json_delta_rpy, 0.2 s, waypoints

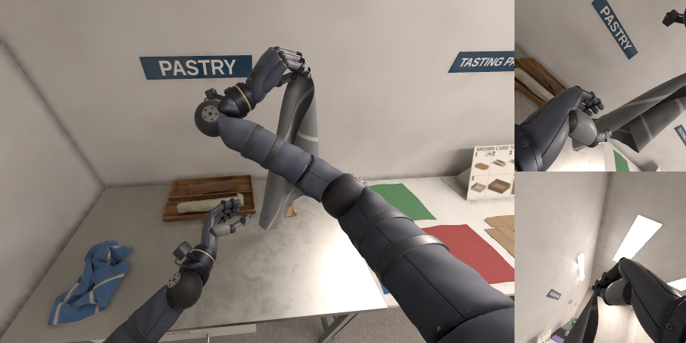R 611 -149 1530, 35 -91 -22, 8 -21 97, 0, tips 13 48 122, 23 51 126, 4 49 125, -13 47 122, -27 49 109. L 492 3 1210, 46 -89 0, -89 -46 0, 40, tips 15 -20 124, 21 -75 125, 4 -74 125, -12 -75 121, -27 -77 109. Base. Head -6 40. Camera 135 -8 1650, 76 -7 -64, -10 -100 0

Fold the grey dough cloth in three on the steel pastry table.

{"right": {"position": {"x": -0.3, "y": 0.0, "z": 0.3}, "thumb": {"thumb_x": 5.3, "thumb_y": 24.1, "thumb_z": -12.1}, "index": {"index_x": -4.3, "index_y": -18.2, "index_z": -7.8}, "middle": {"middle_x": 0.7, "middle_y": -7.6, "middle_z": -4.3}, "ring": {"ring_x": 0.0, "ring_y": 0.6, "ring_z": 0.0}, "little": {"little_x": -0.1, "little_y": -0.1, "little_z": 0.0}}, "left": {"position": {"x": 0.0, "y": 0.0, "z": 0.1}, "thumb": {"thumb_x": -0.2, "thumb_y": 0.3, "thumb_z": -0.5}, "index": {"index_x": 0.1, "index_y": 0.0, "index_z": 0.3}, "middle": {"middle_x": 0.0, "middle_y": -0.1, "middle_z": 0.0}, "ring": {"ring_x": -0.2, "ring_y": 0.2, "ring_z": 0.7}, "little": {"little_x": 0.1, "little_y": -0.2, "little_z": 0.0}}, "base": {"forward": 0.2, "left": 0.0, "turn_left": 0.0}}
